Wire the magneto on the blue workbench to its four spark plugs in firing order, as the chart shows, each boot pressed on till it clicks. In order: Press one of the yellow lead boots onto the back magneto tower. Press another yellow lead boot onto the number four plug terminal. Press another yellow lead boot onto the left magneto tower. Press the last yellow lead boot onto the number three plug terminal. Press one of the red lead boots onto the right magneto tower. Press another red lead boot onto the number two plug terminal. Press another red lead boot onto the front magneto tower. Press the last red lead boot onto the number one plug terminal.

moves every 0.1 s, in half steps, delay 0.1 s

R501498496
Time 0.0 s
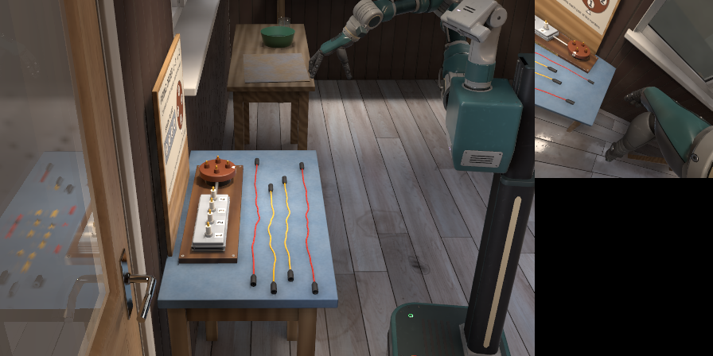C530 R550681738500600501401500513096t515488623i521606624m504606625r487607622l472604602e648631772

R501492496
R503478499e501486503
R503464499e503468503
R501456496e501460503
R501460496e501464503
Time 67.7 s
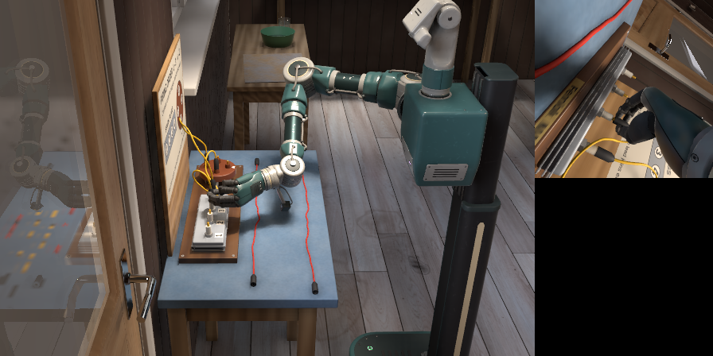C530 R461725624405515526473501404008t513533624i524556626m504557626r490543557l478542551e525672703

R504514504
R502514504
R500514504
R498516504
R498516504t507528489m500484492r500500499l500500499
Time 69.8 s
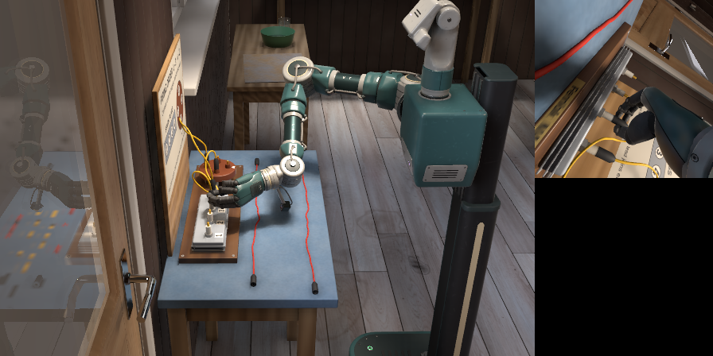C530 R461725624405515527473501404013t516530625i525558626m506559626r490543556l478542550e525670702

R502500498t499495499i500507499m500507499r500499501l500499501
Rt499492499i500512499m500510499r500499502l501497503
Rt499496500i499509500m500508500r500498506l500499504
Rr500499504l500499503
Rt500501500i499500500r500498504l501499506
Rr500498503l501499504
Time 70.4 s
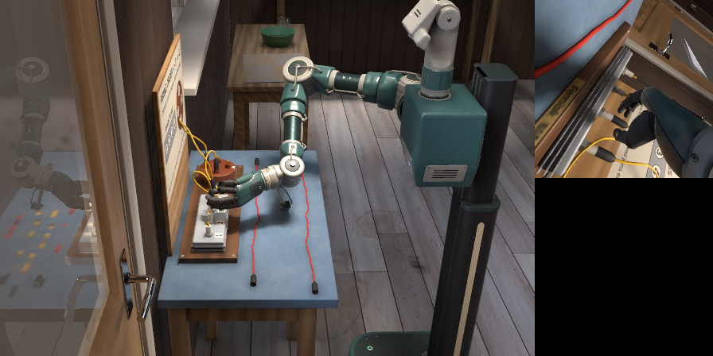C530 R461725624405515527473501404030t515524624i524569625m506568625r490541561l478540555e525670702

R504500498t500501500r500499503l501500504
R514500496r500500502
R526502496
R544498496500500498500r500501501
R556492498498500494500r500501501
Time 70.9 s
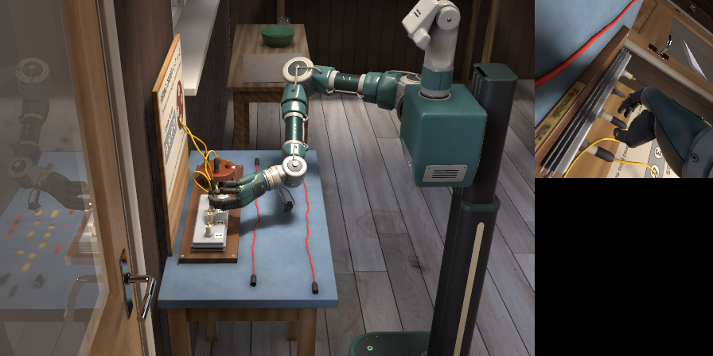C530 R465726624405516527473501404028t515525624i524568625m506568625r490539565l479539559e525671703

R562480502494502478500
R560470512488502458500r500500501
R556468528484502442500e540424558
R550476544484500436500e556416568
R542482556484500434500e570420572
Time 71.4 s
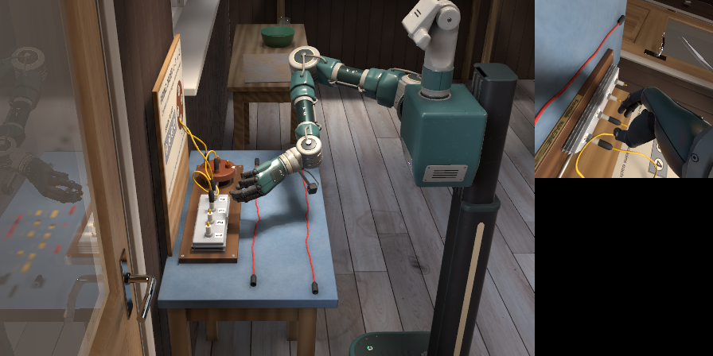C530 R480721628416549525472501404028t515525624i524568625m506569625r490540566l479539559e534658715

R536488558484500436500e574424564
R526492550490494450500
R516498542496486464500
R512502538500482470500
R510502538500482474500
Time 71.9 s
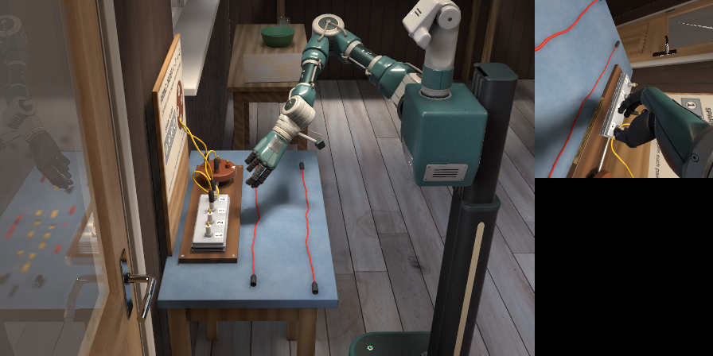C530 R489721641446583514480503402028t515525624i524568625m506569625r490540566l479539559e549639725

R506500534502486480500e520436478
R502498526502490486500e514484502
R504504522500488488500e510524524
R506504520500488488500e510546536
R508504518502486486500
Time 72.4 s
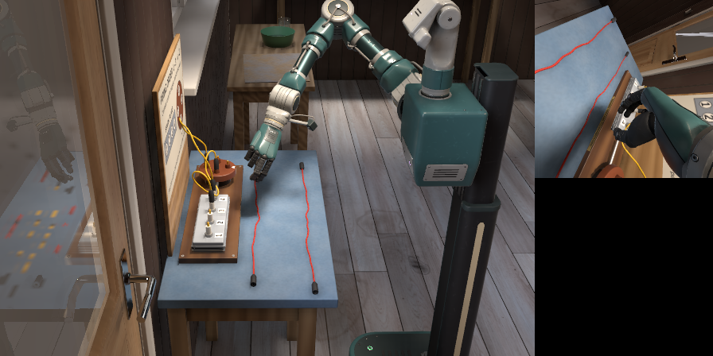C530 R490721649457590508494505400028t515525624i524568625m506569625r490540566l479539559e553635726

R506502518502486486500
R504502520500488488500
R504504526502484486500e508556528
R506510552504472472500e500570524
R504514578504460458500
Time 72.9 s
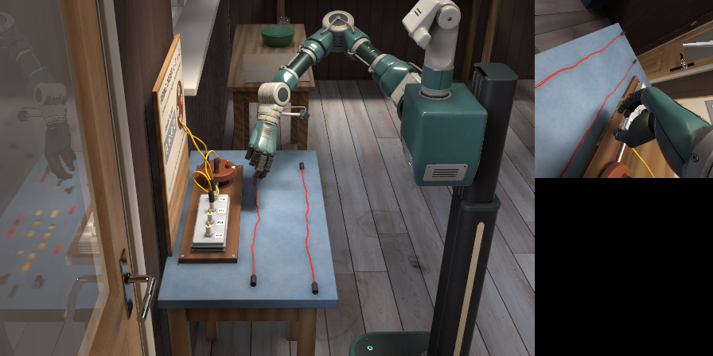C530 R491723656469595504509507401028t515525624i524568625m506569625r490540566l479539559e554650734

R500516586502452454500
R496516584504448458500
R496514584508442474500e458532472
R494514586508436492500e466526476
R492518590508434498500e472514476
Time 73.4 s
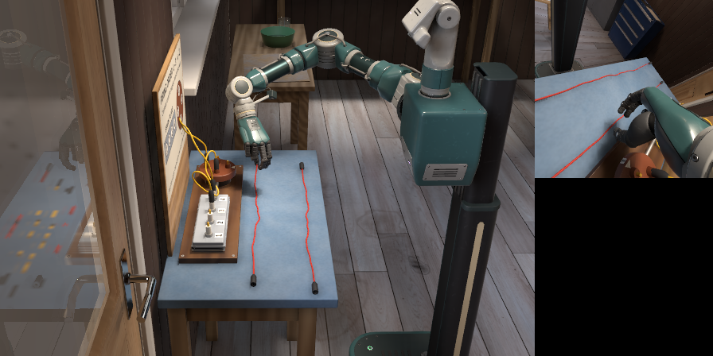C530 R492727680500600501555501416028t515525624i524568625m506569625r490540566l479539559e546660729

R488516590510432500500e468508472
R484516588510432500500e468506470
R482516588510432500500e474504472
R482516588510432500500e474506474
R484516584510436502500e482504482
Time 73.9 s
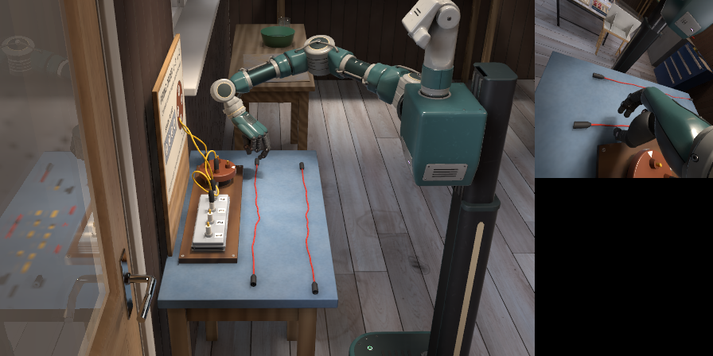C530 R488732704497600505593504464028t515525624i524568625m506569625r490540566l479539559e539661723

R488516568510446502500
R494518544508460502500
R502522518506480502500
R508524500
R508514494
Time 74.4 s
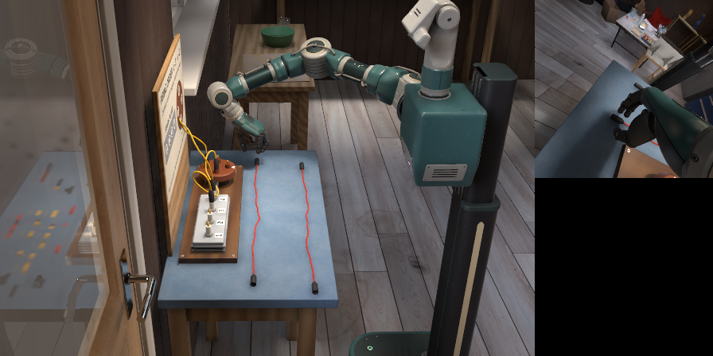C530 R487738717494599508600506499028t515525624i524568625m506569625r490540566l479539559e539663723

hold
R502498498
hold
hold
R504500498500500498500
R508512496500500492500
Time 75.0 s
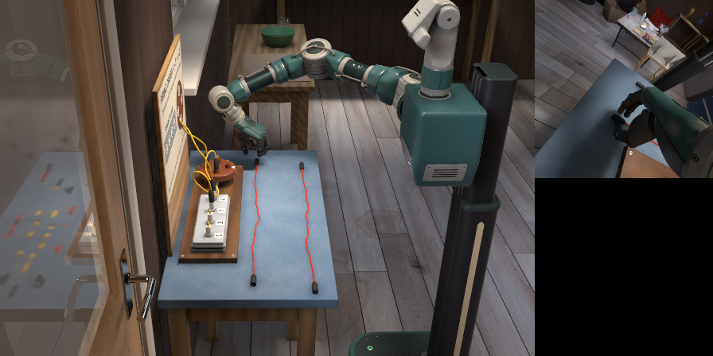C530 R487739717494599509600506499028t515525624i524568625m506569625r490540566l479539559e539663723

R512524494500502488500
R514528492500504488500
R514526494500504488500
R510522496
R504518498500500498500
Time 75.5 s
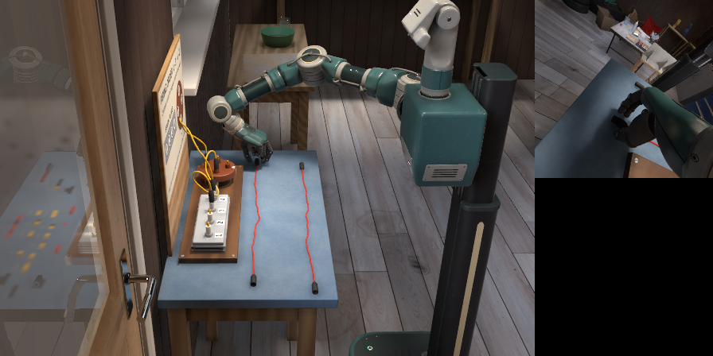C530 R490746715505600509600496497028t515525624i524568625m506569625r490540566l479539559e536668720

hold
R504506498
hold
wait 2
R504504500t499504500i500496500m500495500
R504502500
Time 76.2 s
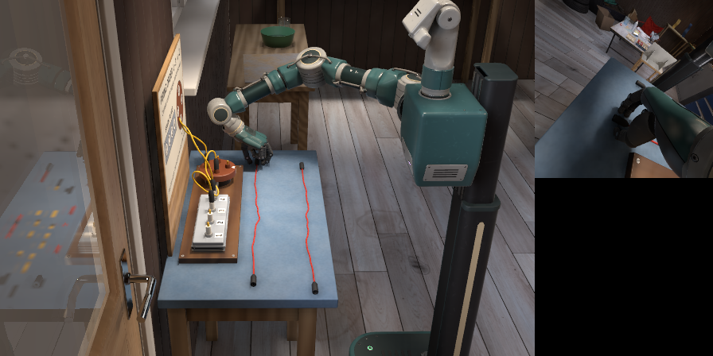C530 R490746715504600509600496497027t515526624i524567625m506568625r490540566l479539559e536669720

Ri500496500m500495500
Rt500505500i500496500m500495500
Rt500505500i500496500m500495500
Rt500506500i500496501m500494500
Rt500506500i499496501m500494500
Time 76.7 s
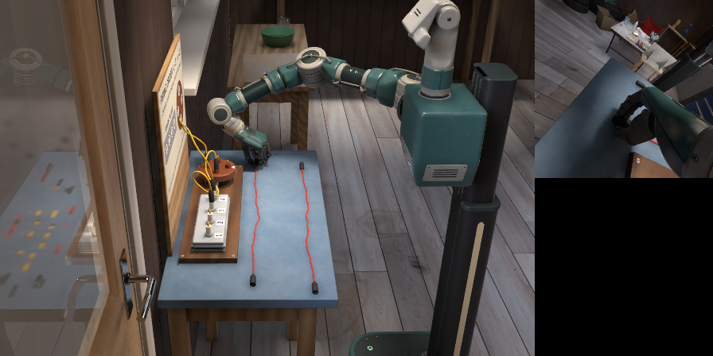C530 R490746715504600509600496497016t515529625i524561625m506559626r490540566l479539559e536669720

Rt500507500i499495500m500494500
Rt500503499i500493499m500500499
Ri500493499
Rt500509498i500498499m500496498
Rt501515497i499497499m500492498r500500498l500500499
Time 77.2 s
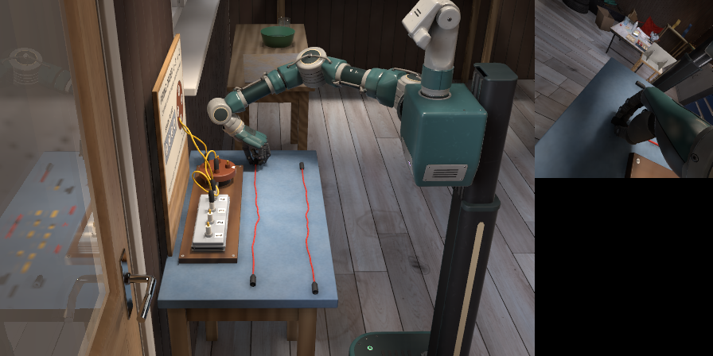C530 R490746715504600509600496497012t515530625i524555626m506557625r490540566l479539559e536669720

Rt502520494i498495497m499491497r500500497l500500497
Rt502520494i498493497m499491496
R504500500r500500497l501500497
R504484498r500500497e500488498
R504468498500502500500l501501498
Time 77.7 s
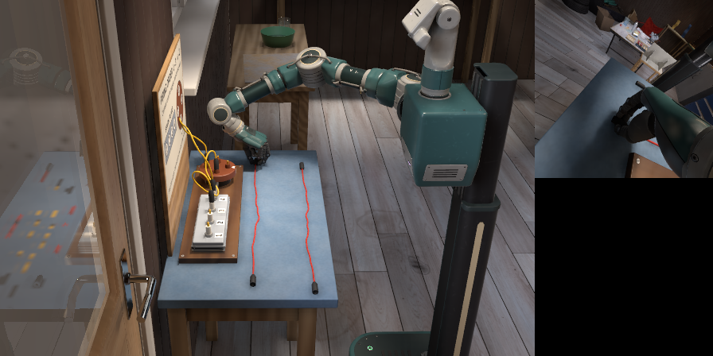C530 R490745716505600509600496497009t515532625i524556625m506556626r490540562l479539556e536668720

R504460492500516502500r500500497l500500498
R506462486498530502500
R508462480496546504500r500501497l500500498
R510464476496556506500e524492526
R510468472496560506500e530488528
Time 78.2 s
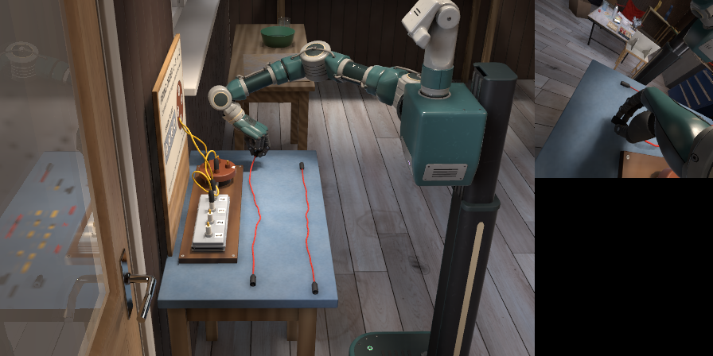C530 R491736712504600505594498466009t515532625i524556625m506556626r490541558l479540553e540664725

R510470472496560506500r499501499l500501499e536490532
R508468472496562506500e542494536
R508468472494562506500e544490536
R506470472494560506500r500501499l500501499
R504472472496560508500
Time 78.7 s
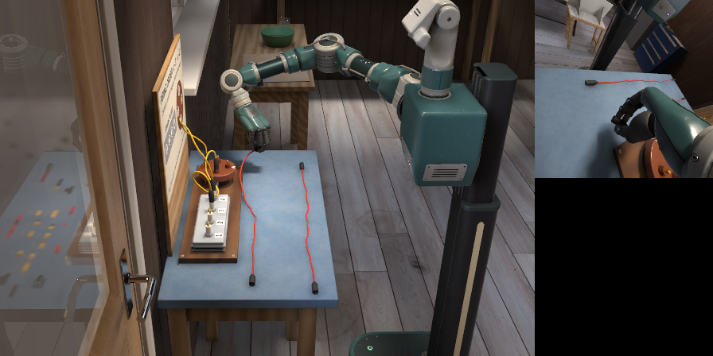C530 R493728704500600500561500421009t515532625i524556625m506556626r490541557l478541552e552661734

R502474474496558512500
R502474474494556518500
R502476476496552528500
R500478476500548538500
R496480474502546542500
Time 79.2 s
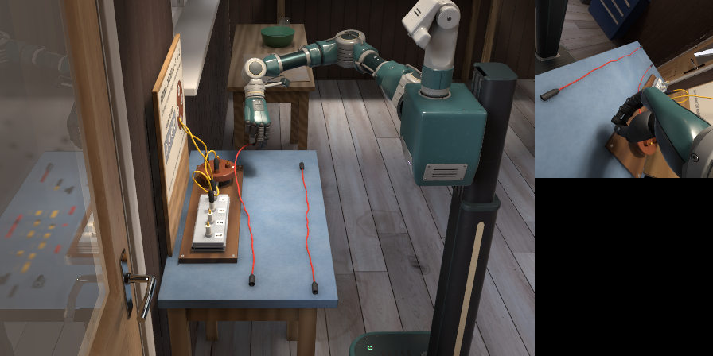C530 R492721698479598502514505401009t515532625i524556625m506556626r490542556l478542551e571662745

R492482474502546542500
R486484474502544544500
R482486474502544544500
R480490478502538540500
R478494482502534534500
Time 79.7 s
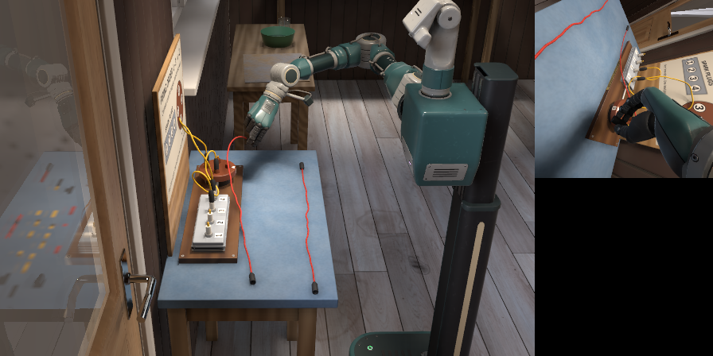C530 R486717693449584518472504404009t515532625i524556625m506556626r490542556l478542551e584666749

R476496482504528534500
R476500482510516536500
R476502484518508540500
R472504486520506542500
R466506488520506542500
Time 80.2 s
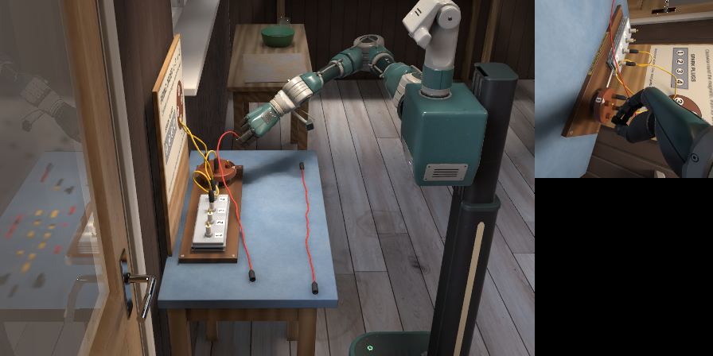C530 R478716690428560535457502410009t515532625i524556625m506556626r490542556l478542551e581668748

R462510490520504542500
R454510490520504546500
R448512490522506550500e462578482
R450514488520506542500
R458518494512504528500
